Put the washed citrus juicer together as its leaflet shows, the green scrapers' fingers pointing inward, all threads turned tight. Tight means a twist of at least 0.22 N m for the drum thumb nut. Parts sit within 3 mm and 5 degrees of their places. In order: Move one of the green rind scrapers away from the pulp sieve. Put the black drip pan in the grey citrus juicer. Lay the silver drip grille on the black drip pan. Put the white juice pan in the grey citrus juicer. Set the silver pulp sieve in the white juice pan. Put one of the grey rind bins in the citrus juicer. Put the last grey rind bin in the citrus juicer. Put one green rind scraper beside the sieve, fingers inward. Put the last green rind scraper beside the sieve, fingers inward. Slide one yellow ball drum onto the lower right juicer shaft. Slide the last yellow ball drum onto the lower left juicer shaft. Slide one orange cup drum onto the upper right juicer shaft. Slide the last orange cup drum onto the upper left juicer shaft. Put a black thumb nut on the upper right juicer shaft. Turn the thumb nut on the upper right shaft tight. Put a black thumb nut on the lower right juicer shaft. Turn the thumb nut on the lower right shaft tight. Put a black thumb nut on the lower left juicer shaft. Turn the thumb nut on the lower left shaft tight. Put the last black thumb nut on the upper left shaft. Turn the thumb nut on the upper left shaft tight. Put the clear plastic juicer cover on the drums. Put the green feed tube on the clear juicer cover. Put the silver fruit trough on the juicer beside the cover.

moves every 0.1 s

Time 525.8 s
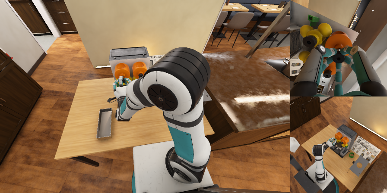C551 R468625383485501599551414508027t500479645i520494646m513518645r487518646l479494646e520537289 E491552

R500499504
R500499506501499500500
R500499506
R500499506t499519489m481480483r519477480
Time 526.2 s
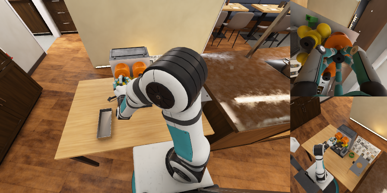C551 R467625385484500599550414508027t500479645i520494646m513518645r487518646l479494646e519538291 E491552

R500499505
R500499504
R501499502
R501499501
